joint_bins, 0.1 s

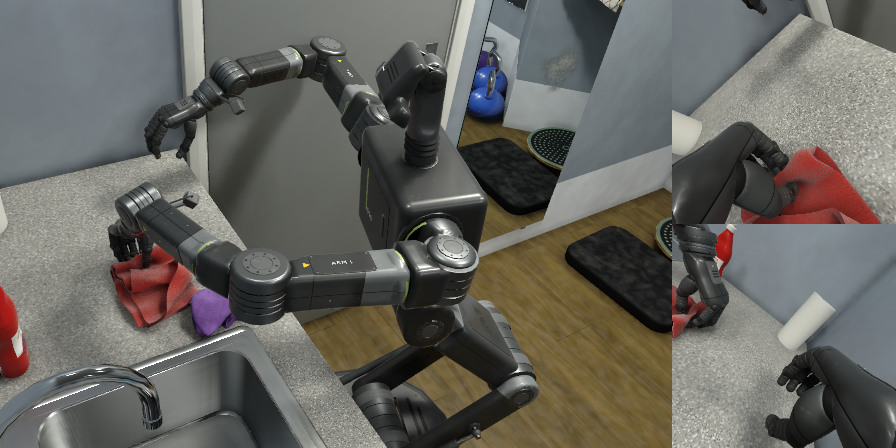R joints 119 85 -105 119 77 -45 24, 484 -332 1029, 29 10 -95, 91 29 31, 38, tips 15 20 124, 21 73 125, 4 73 125, -13 74 122, -27 76 109. L joints 98 6 -96 64 105 -57 -18, 552 -91 931, -3 10 -99, -31 95 10, 8, tips 15 -31 124, 19 -53 125, 4 -54 126, -13 -50 123, -28 -50 110. Torso joints 252. Base. Camera 483 992 1920, -23 -74 -64, -97 23 9

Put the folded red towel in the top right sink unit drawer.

128 128 128 128 128 128 128 100 128 128 128 128 128 128 128 128 128 128 128 128 128 128 128 130 129 130 129 129 126 128 0 128 128 128 128 128 128 128 128 128 128 129 128 128 129 128 128 128 128 128
